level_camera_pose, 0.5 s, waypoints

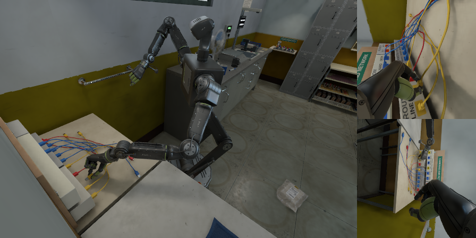R -295 516 1095, -68 73 -6, 10 1 -100, 13, tips 15 27 125, 15 67 125, 6 44 74, -10 40 66, -22 39 59. L -357 708 461, -42 73 -55, 80 0 -60, 3, tips 16 -34 124, 18 -59 126, 6 -46 62, -10 -43 55, -22 -42 51. Base. Camera 763, 5 59 80, 100 -9 0
R426629524432573494510501400013t500500500i500500500m500500500r500500500l500500500 L411677365458573445580500440003t500500500i500500500m500500500r500500500l500500500 B500500500

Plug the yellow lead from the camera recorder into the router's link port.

L405677362456569443579500439000t501484494i501516493r500500501
